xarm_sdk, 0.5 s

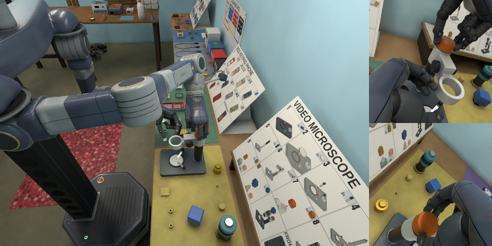R 552 -76 196, 0 0 -100, 7 -100 0, 32, tips 15 22 124, 23 69 125, 6 68 125, -10 43 56, -22 42 51. L 439 -33 142, 9 -86 -50, -99 -11 0, 30, tips 15 -24 124, 24 -70 126, 6 -69 125, -10 -40 66, -22 -39 60. Base. Camera 461 -567 739, 5 70 -71, 100 -6 1
right.set_servo_cartesian([551.8, -75.6, 196.4, 179.9, 0.0, 4.2])
right.set_gripper_position(284)
right.move_thumb(15.3, 21.6, 124.0)
right.move_index(23.3, 69.2, 125.4)
right.move_middle(6.2, 68.1, 125.0)
right.move_ring(-10.2, 43.0, 56.1)
right.move_little(-22.0, 42.3, 51.0)
left.set_servo_cartesian([439.1, -33.0, 141.6, -179.7, -59.9, -84.1])
left.set_gripper_position(263)
left.move_thumb(15.1, -24.4, 124.5)
left.move_index(23.6, -69.5, 125.6)
left.move_middle(6.0, -68.8, 125.3)
left.move_ring(-9.6, -40.4, 66.3)
left.move_little(-21.5, -39.0, 60.1)
base.move(0.0, 0.0, 0.0)

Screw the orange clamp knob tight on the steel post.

right.set_servo_cartesian([551.9, -73.4, 197.2, 180.0, 0.0, 4.3])
right.set_gripper_position(375)
right.move_thumb(15.2, 15.4, 124.0)
right.move_index(23.7, 74.8, 125.6)
right.move_middle(6.1, 73.5, 125.4)
right.move_ring(-10.6, 42.6, 56.0)
right.move_little(-21.6, 42.3, 50.9)
left.set_servo_cartesian([439.1, -32.5, 141.6, -179.8, -59.9, -84.0])
left.set_gripper_position(266)
left.move_thumb(15.2, -24.3, 124.5)
left.move_middle(5.9, -68.9, 125.4)
left.move_ring(-9.6, -40.7, 66.4)
left.move_little(-21.4, -39.0, 60.1)
